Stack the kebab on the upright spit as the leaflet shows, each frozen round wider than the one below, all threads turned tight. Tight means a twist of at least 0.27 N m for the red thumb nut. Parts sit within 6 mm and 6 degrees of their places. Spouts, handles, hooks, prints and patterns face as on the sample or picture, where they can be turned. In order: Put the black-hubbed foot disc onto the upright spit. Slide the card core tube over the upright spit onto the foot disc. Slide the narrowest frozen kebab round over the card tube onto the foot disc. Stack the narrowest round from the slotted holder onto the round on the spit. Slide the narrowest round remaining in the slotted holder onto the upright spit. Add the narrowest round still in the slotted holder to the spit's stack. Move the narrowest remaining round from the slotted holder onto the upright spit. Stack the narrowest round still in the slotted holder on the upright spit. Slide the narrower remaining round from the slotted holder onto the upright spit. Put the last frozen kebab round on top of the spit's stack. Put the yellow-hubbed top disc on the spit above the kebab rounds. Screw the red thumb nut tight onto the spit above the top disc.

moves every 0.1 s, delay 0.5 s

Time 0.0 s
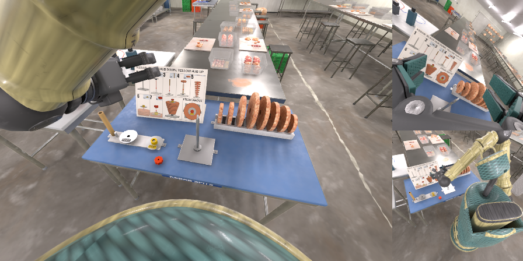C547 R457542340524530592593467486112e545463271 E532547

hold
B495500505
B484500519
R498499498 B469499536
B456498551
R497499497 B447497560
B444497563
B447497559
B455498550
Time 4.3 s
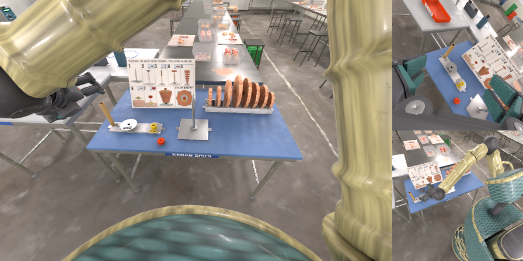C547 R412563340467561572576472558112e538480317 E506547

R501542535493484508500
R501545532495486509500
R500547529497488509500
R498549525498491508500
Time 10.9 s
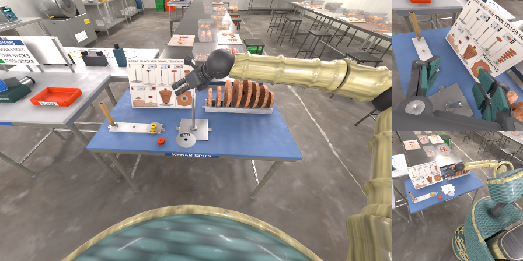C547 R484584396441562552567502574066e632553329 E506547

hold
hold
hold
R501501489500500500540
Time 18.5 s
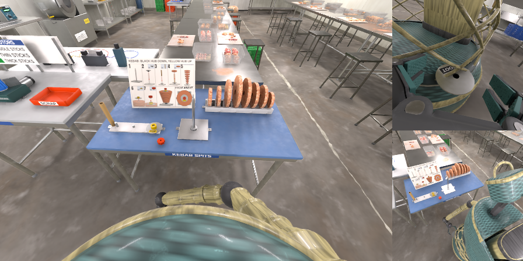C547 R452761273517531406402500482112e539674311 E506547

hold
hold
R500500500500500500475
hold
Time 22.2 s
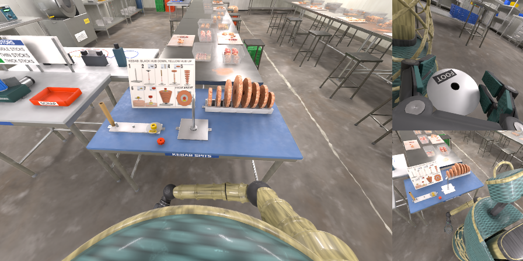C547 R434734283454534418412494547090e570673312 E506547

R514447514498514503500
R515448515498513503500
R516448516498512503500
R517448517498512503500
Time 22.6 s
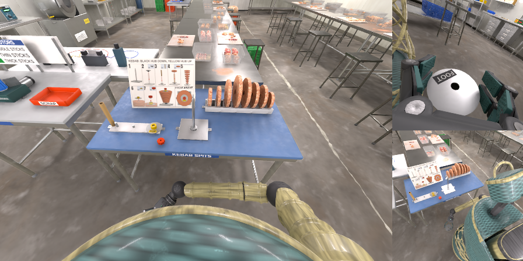C547 R437711287431530434429491570090e590669309 E506547

R518449518498511502500
R518451519498511502500
R519451521498510502500
R519451522498510502500
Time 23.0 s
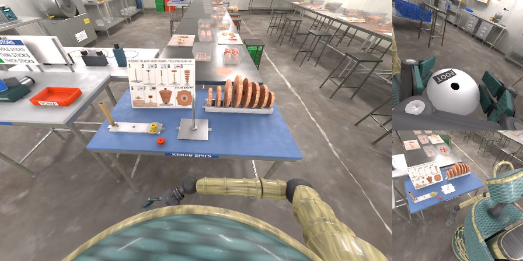C547 R443688293418526449446491583090e607661309 E506547

R519451523498509502500e526465504
R519452524498509502500e525464503
R520453526498508501500e524465501
R520454527498508501500e523466500
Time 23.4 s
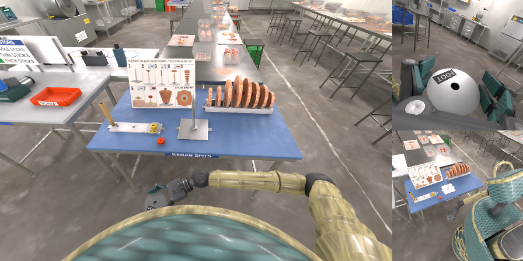C547 R451666302410522464461492592090e621649310 E506547

R520455528498508501500e521466499
R519455529498507500500e518469498
R519456531499507500500e518471496
R519457533499507500500e516471496
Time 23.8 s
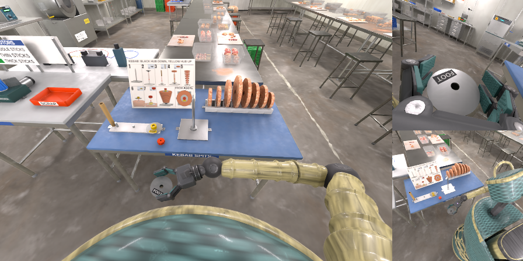C547 R460645312405520476474494596090e633634312 E506547

R519459535498506500500e514473496
R519460536498506500500
R517461538499505500500
R517463540499505499500
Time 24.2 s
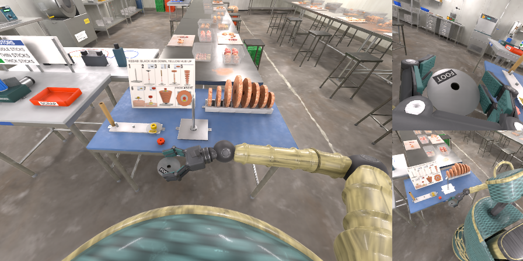C547 R469625324403519486485497599090e642618312 E506547

R516465542499505498500
R515467543499504498500
R514469545500503497500
R513472548500503497500
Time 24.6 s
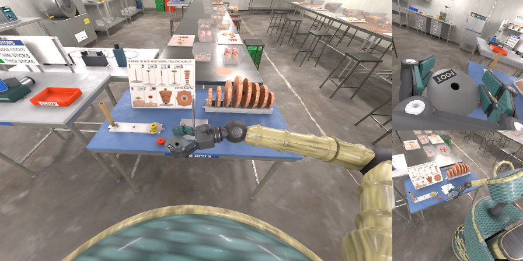C547 R477608339402520494494499600090e648606310 E506547

R512475550500502496500
R510479551500501496500
R507483551501500496500
R505488549501500497500
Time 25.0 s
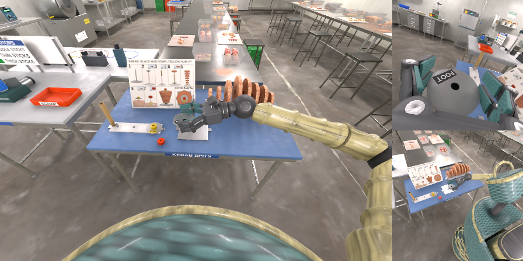C547 R484593358403523500500501600090e650598311 E506547

R503495538500500498500
R501500526
R500501513
hold
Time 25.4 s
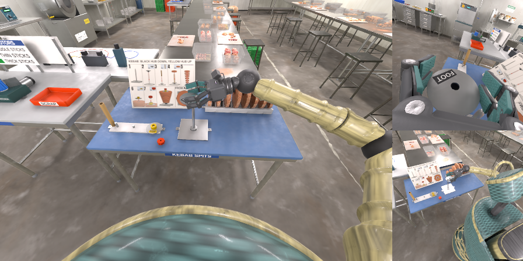C547 R489583380404528501501501600090e646592317 E506547

hold
R499500499
hold
hold
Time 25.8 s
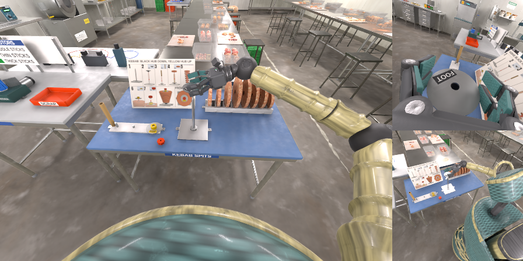C547 R490581394405531501501501600090e639591324 E506547

R500505500500500501500
R501510501499500502500
R501515502
R500517501
R499520499
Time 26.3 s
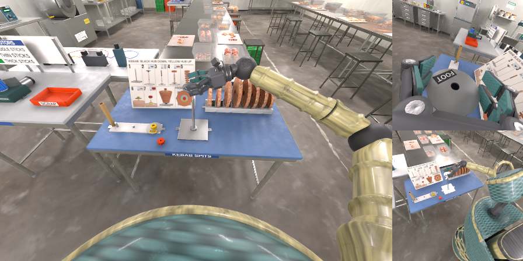C547 R490581395405531501501500600090e639591324 E506547

R499521499
R500525500
R500530500
R500537500
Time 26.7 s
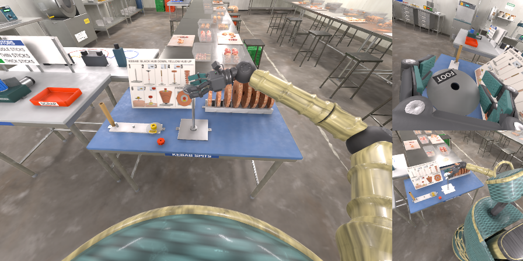C547 R490585395404529501501501600090e639595323 E506547

R500543499
R500545499
R500544500
R500544500
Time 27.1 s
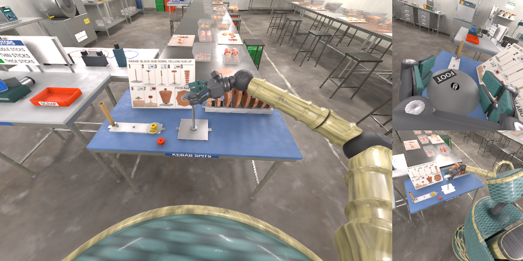C547 R490595395404529501501501600090e639600322 E506547

R500544500e497520494
R500542499e497519494
R500536499e496518495
R500527500e497513496
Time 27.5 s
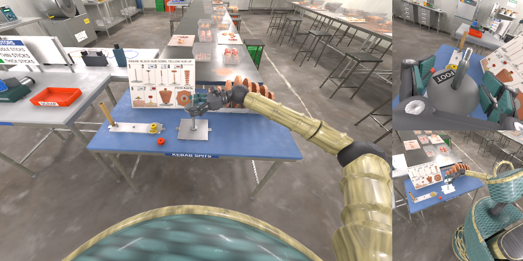C547 R490613395404529501501501600090e638610319 E506547

R500517500
R500507499
hold
hold
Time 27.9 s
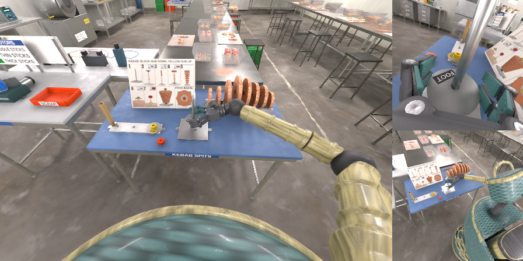C547 R490632395404529501501501600090e637619316 E506547

R500501500499500500517
hold
hold
hold
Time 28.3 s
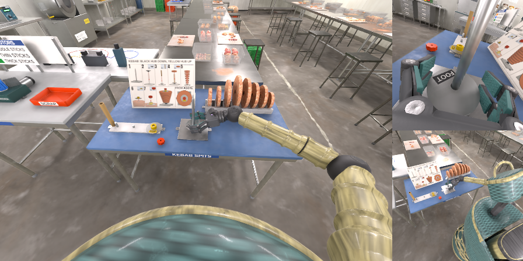C547 R490640395404529501501501600090e636624315 E506547

hold
hold
R499500500500501500500
R499500500500504500500
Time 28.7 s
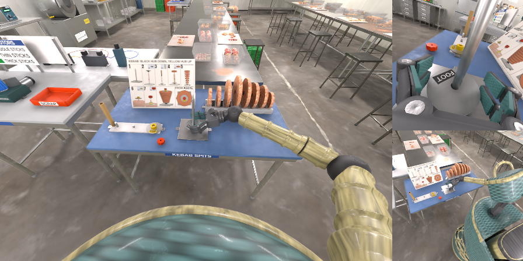C547 R490640395404529501501502600104e636624315 E506547

R500500500500509500500
R500500501500514499500
R500499502500517499500
R500499502500517499500
R501500501500516500500e512458506
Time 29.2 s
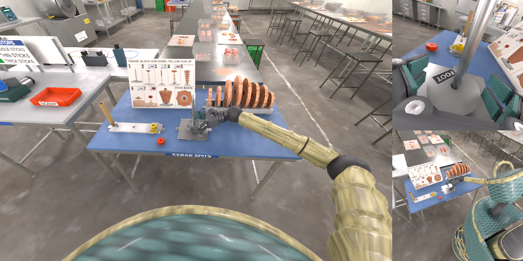C547 R490640395404529501502502600107e636624315 E506547

R501500501501512500500
R500499500501507500500
R497499499500504500500
R497500499499503499500
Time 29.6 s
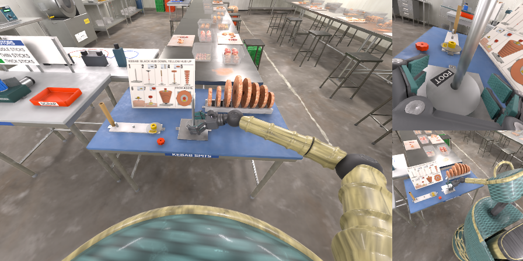C547 R490640396406529519520502598107e641618313 E506547

R500499501500503499500
R500498501500504500500
R502500501500507499500
R502500502500512499500
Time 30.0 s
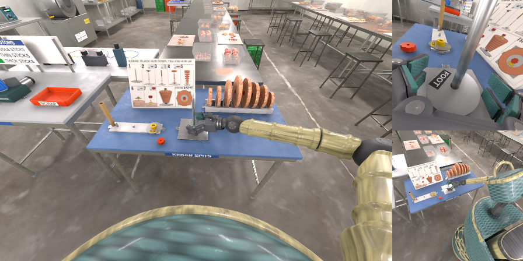C547 R490640396411528536538501593107e644599317 E506547

R502499503500515498500e457432521
R501501502500513498500
R501501501500510499500
R500501500499506500500
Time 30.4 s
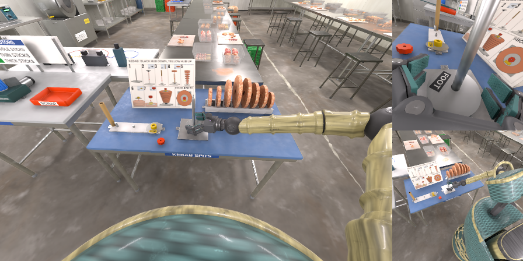C547 R490640396413528540542502591107e639573326 E506547

hold
hold
R500501500500500499500
R500500500
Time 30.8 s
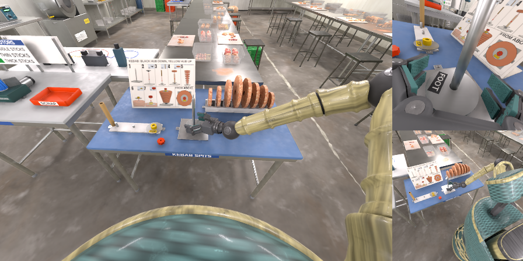C547 R491640396422529555558501582107e625548333 E506547

hold
hold
hold
R498500498500500500479
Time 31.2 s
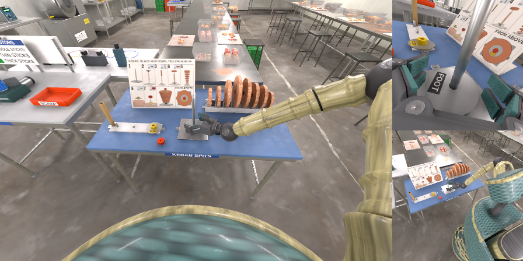C547 R491640396425529559562502578107e621545334 E506547

hold
R498499498
hold
hold
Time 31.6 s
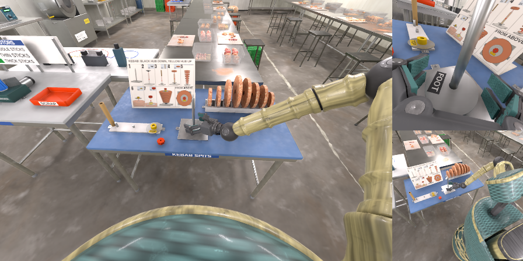C547 R491640396425530559562501578107e621544334 E506547

R500499500500499500495
R499499500500496501500
R499499499500493501500
R499499498500490500500
